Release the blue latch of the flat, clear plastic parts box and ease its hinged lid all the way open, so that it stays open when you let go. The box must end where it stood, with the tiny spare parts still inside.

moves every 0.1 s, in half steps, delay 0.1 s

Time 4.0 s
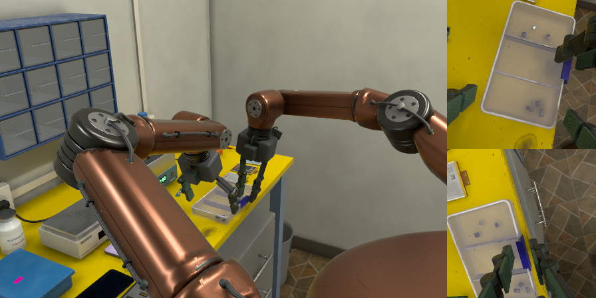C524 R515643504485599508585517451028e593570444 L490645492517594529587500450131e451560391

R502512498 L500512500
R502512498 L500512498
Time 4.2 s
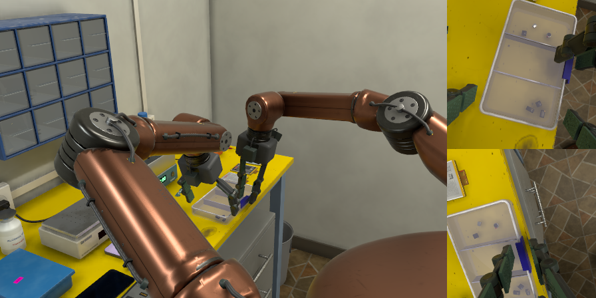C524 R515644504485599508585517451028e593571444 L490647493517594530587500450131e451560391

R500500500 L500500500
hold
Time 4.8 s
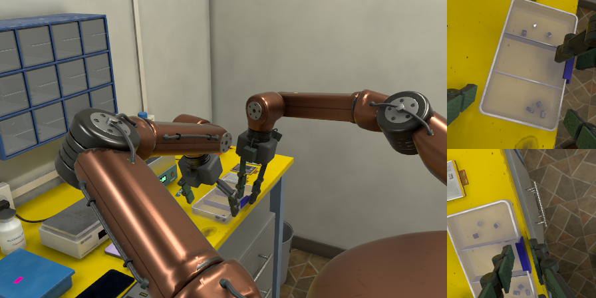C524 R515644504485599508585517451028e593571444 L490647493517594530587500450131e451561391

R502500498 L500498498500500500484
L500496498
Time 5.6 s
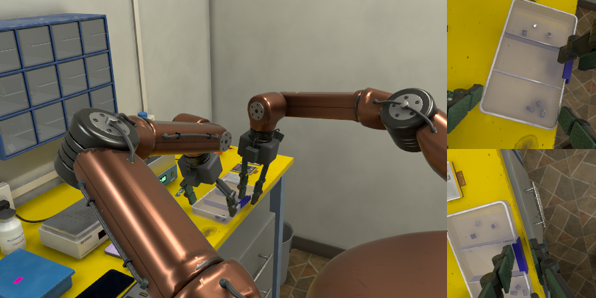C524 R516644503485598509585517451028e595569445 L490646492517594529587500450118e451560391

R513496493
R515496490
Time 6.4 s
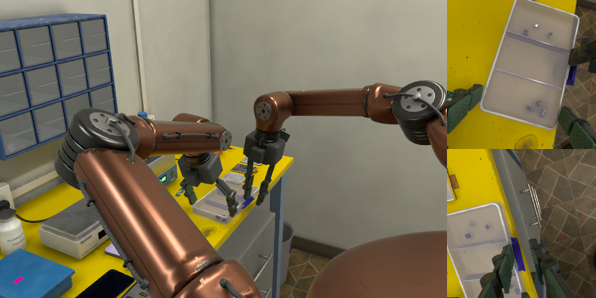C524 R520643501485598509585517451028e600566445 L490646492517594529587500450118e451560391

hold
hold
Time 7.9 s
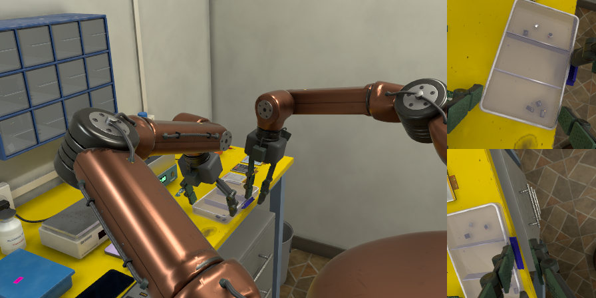C524 R520642501485598509585517451028e601565445 L490646492517594529587500450118e451560391

R483468512522500536500 L500496500498500496500
R483466510524500540500 L500492500495500490500
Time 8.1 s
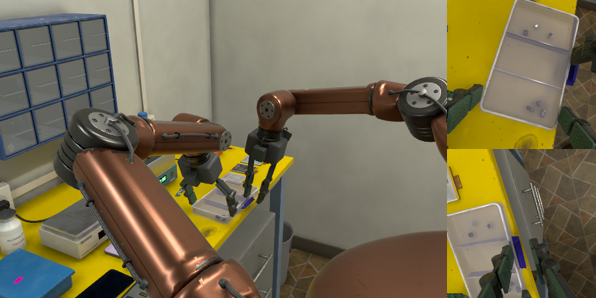C524 R519641501480597511584523451032e604563445 L490646492517594529587500450118e451560391

R483468508524500542500 L498488500490500483500
R485472508525500544500 L498486500488500477500
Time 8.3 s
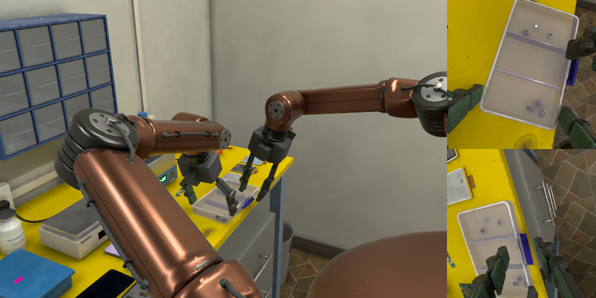C524 R518639502470594518581535453048e611561446 L490646492518594528587498450118e451561391

R486476505525500544500 L496484502485500473500
R488480505523498544500 L496484502485500473500
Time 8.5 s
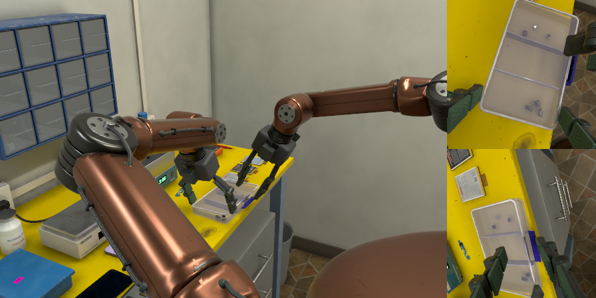C524 R517636503460588524577547456050e618560446 L490645492524594525586491450118e450563391

R492486503522498542500 L496486502488500477500
R494492503522500540500 L498488500490500483500
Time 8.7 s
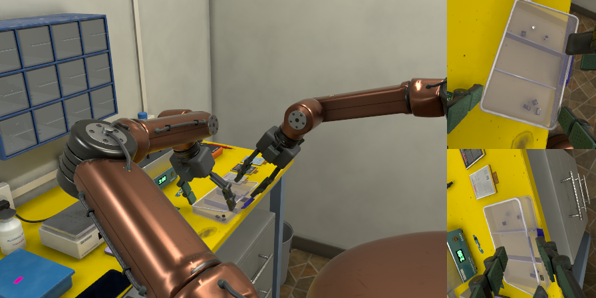C524 R516635504450581530570558459050e624560446 L490644493531593521585483451118e450566392

R488500505517500530500e532512503 L500492500495500488500
R479512508e501516506
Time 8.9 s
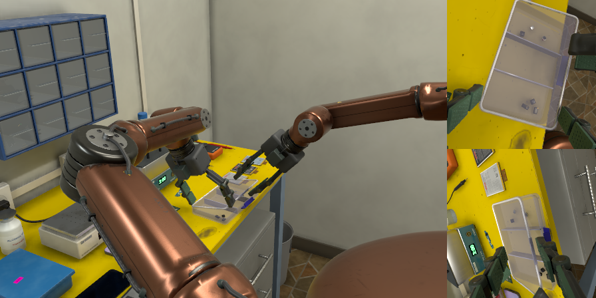C524 R515634504441573535564568464050e630561446 L489643493536591518584477451118e450568393

R473516513e485520508
R473516513e473522511
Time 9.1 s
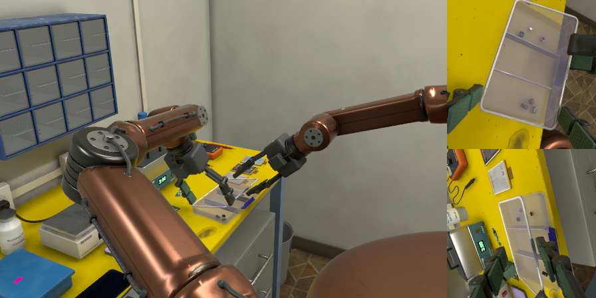C524 R514634505437568537559574466050e631562446 L489642493538591517584474452118e450569394

R481508510e482514506
hold
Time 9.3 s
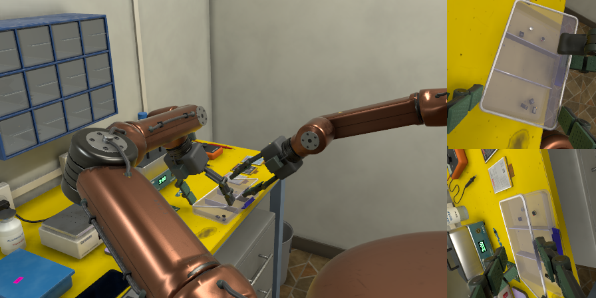C524 R511636506436567537558574466050e629564447 L489643493539591518583474452118e450569394

hold
hold
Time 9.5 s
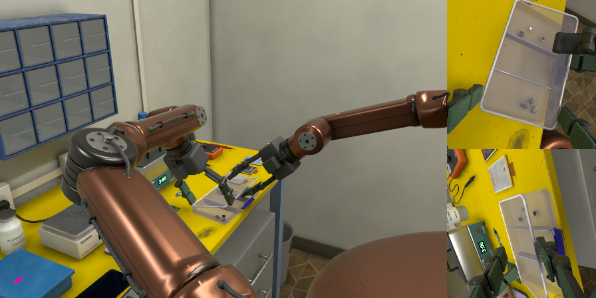C524 R511637507436567537558574466050e628564447 L489642493539591518584474452118e450569394

hold
L500498498500502500514
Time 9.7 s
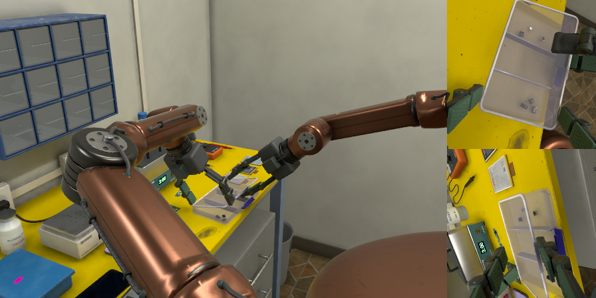C524 R510637507436567537558574466050e628564447 L489642493539591518584474452118e450569394

hold
hold
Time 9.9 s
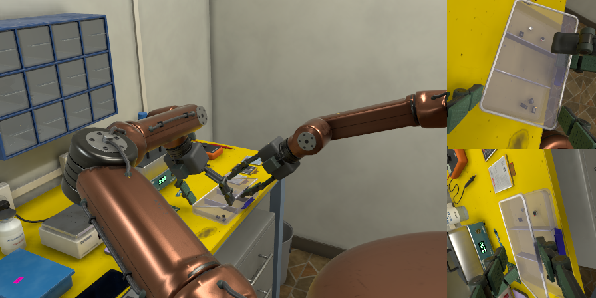C524 R510637507436567537558574466050e628564447 L489642493539591518584474452119e450569394

L500500500
R500498500 L500498498500500502506
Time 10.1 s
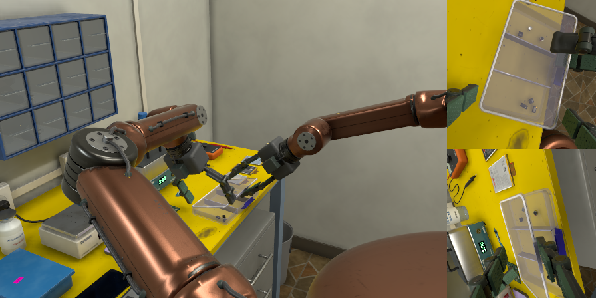C524 R510637507436567537558574467050e628564447 L489642493539591517583474451132e450569394

R500490500 L497490494502500504500
R496480500 L495478488503498508500e492474481
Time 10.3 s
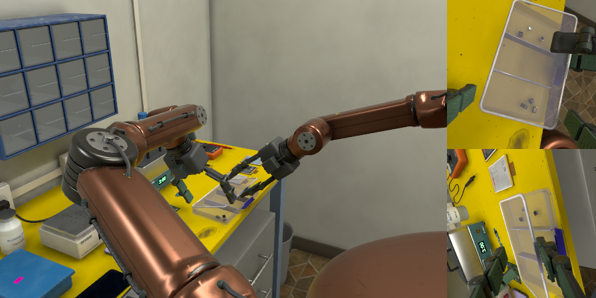C524 R510637507436567537558574467050e628564447 L489642493539591517583474451135e450569394

R492466503 L490460477505498510500e485456467
R488454505 L488442463507500511500e482442458
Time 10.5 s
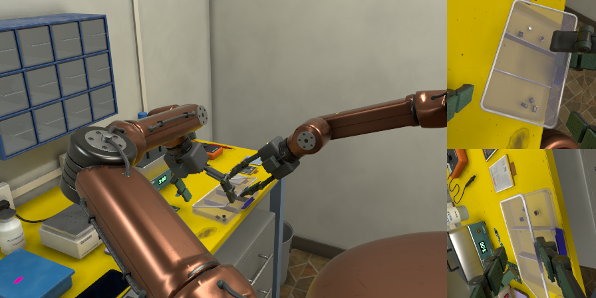C524 R510636507436567537558574466050e628564447 L489641492537591518584475451138e450568393

R481444510500500502500 L485430453507500513500
R473434515 L486424445507500513500
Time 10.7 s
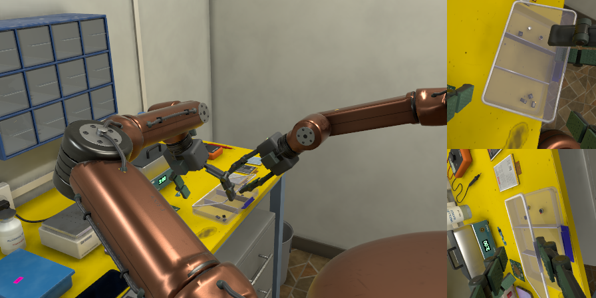C524 R509633507436567537558574466050e627563447 L488638490534592520585479451138e448564390

R466434520 L488422439507500513500
R462438522 L490424437507500513500
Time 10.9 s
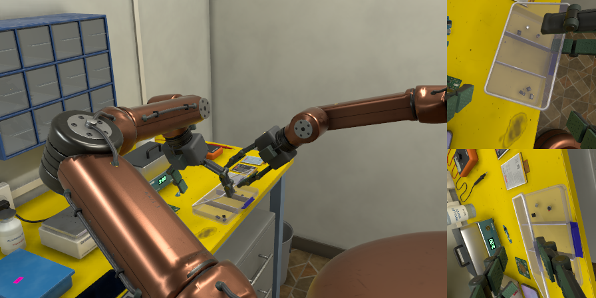C524 R507628508435567537558575467050e626563447 L487632486531592522585483451138e446559385

R456446525502500502500 L491424435507502513500
R452452525 L493426434505502514500e479452434
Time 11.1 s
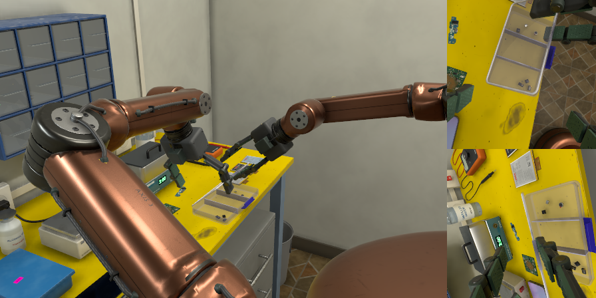C524 R505623510435567537557575467050e624562447 L486626481527593524586488451138e443554379

R449462529 L494434438505500514500e484456439
R445474532 L495444448505500512500e489462447
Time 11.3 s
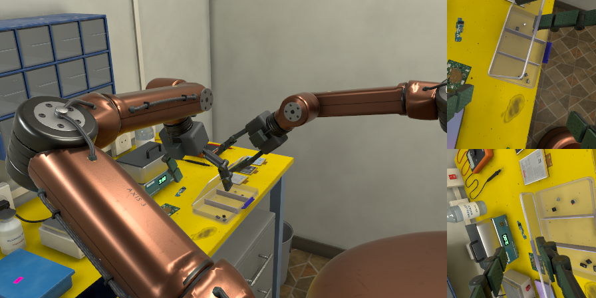C524 R501619512435566537557575467050e620563447 L485620476524593526586492450138e441550374

R441490534502500502500 L496460460505500510500
R441504534 L497470472503500508500
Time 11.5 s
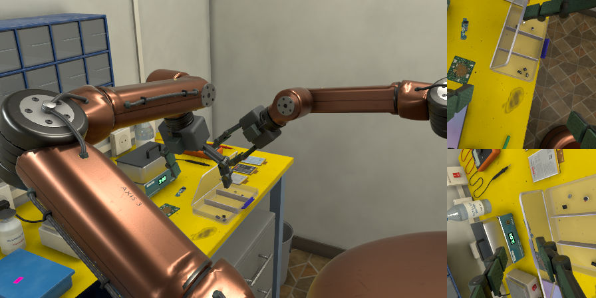C524 R497616514435566538557575467050e616564447 L485615472521594528587496450138e440547369

R445516532
R451524529
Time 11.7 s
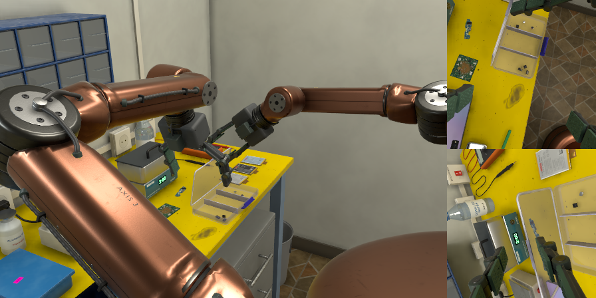C524 R492616517435566537557575467050e610567448 L485612469518594529587499450138e439545366

R456524525502500504500
R462518520
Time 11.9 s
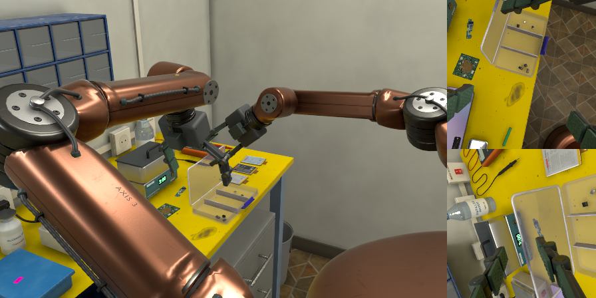C524 R488618520435566538557575467050e605571448 L484611468517594530587500450138e439545366

R470512517
R477508512
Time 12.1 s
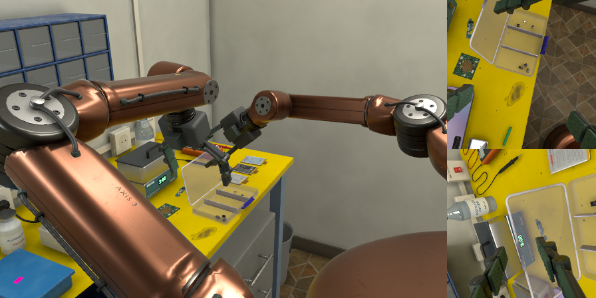C524 R484620521434565538556576468050e601574448 L484611468517594529587500450138e439545366

R483506510
R488504505
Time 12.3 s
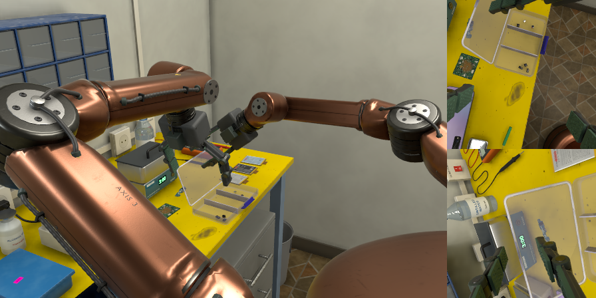C524 R482621523434565538556576468050e598577447 L484611468517594529587500450138e439545366

hold
R498500502
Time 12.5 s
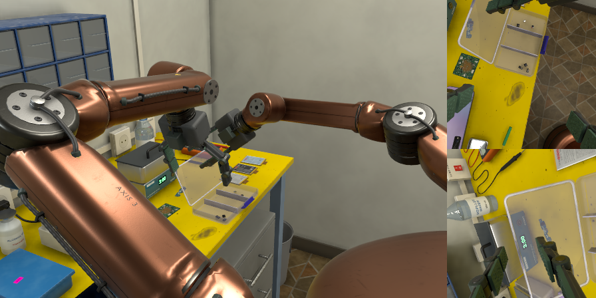C524 R481621523434564538556576468050e596578447 L484611468517594529587499450138e440545366

hold
hold
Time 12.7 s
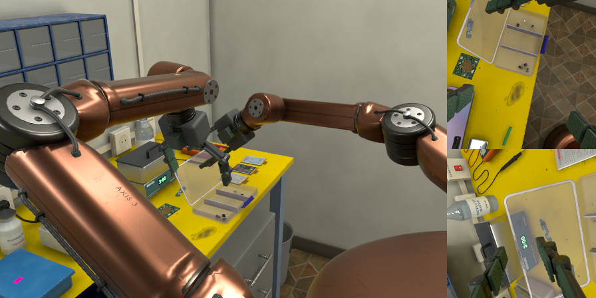C524 R481621523434564538556577468050e596578447 L484611468517594529587499450138e440545366

hold
R502484498500502500540
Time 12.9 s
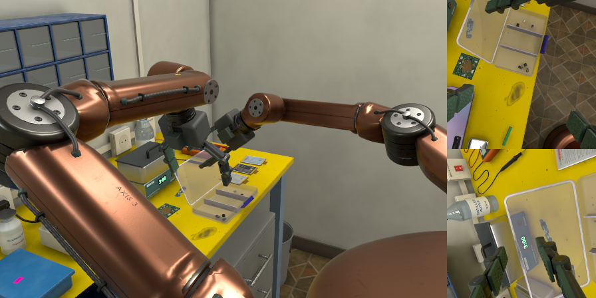C524 R481621524434564538556577468050e596578447 L484611468517594529587499450138e439545366

R506464497500500500540
R519434494500500500540
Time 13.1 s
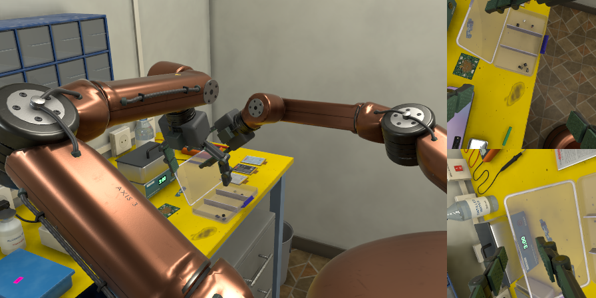C524 R481621524434564538556577468051e596578447 L484611468517594529587499450138e439545366

R537412490500500500540
R563400486500500500535e568420495
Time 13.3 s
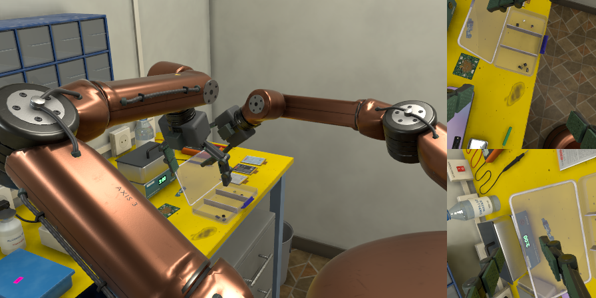C524 R482618523434564538556577468065e596576447 L484611468517594529587499450138e439545366

R582406480e590420495
R590422477
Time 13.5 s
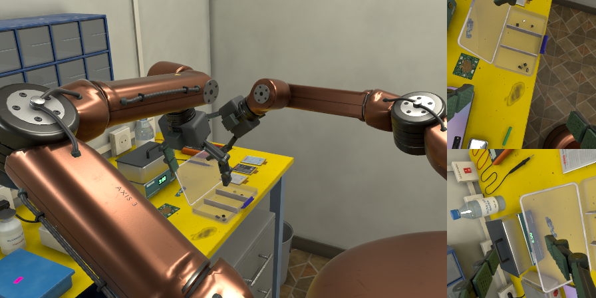C524 R485610523434564539556577468082e601570447 L484611468517594529587499450138e439545366

R586442477
R569464483
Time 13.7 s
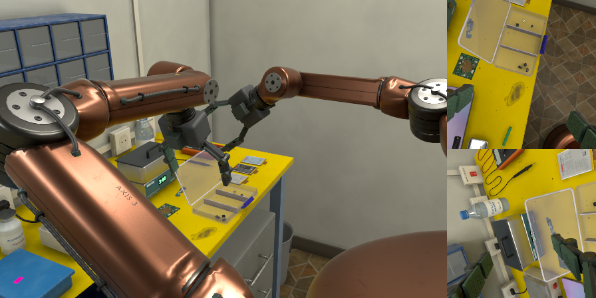C524 R492603521434564539555577468100e609563446 L484611468517594529587499450138e440544366

R551478487
R529488491
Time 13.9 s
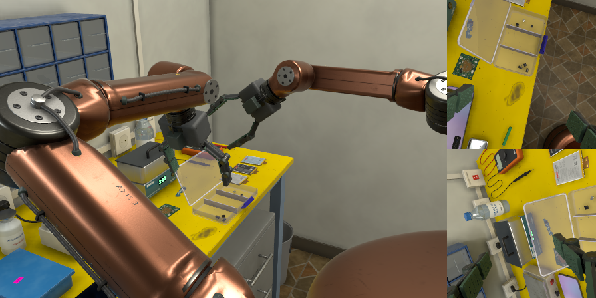C524 R499599519434564539555577468100e616560446 L484611468517594529587499450138e440544366

hold
hold
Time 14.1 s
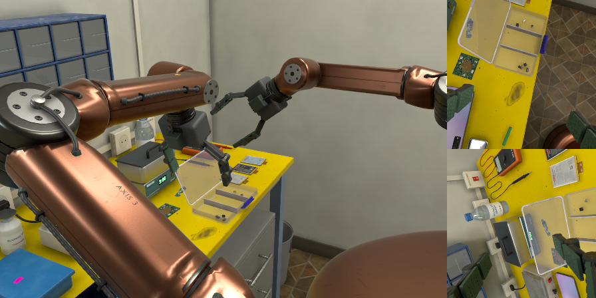C524 R502598519434564539556577468100e619559446 L484611468517594529587499450138e440545366

hold
hold
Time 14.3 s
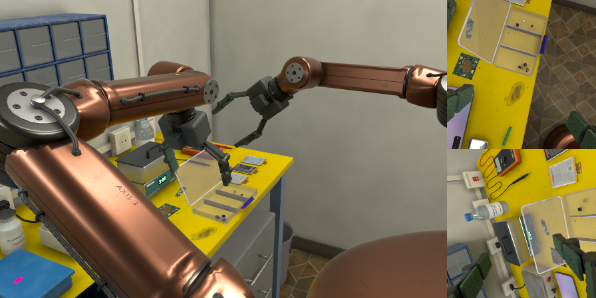C524 R502598518434564538556577468100e619559445 L484611468517594529587499450138e440544366

hold
hold
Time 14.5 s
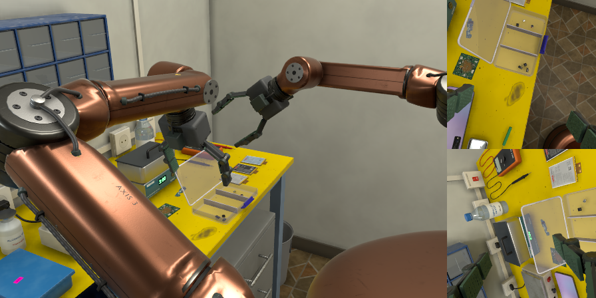C524 R502598518434564538556577468100e619559445 L484611468517594529587499450138e440544366

hold
hold
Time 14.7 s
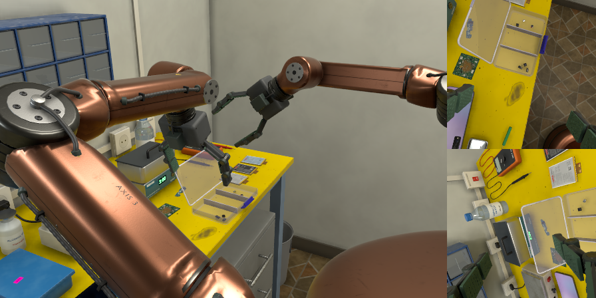C524 R502598518434564538556577468100e619559445 L484611468517594529587499450138e440544366

hold
hold
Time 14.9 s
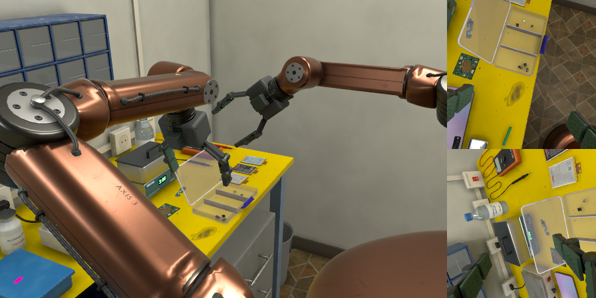C524 R502598518434564538556576468100e619559445 L484611468517594529587499450138e440544366

done
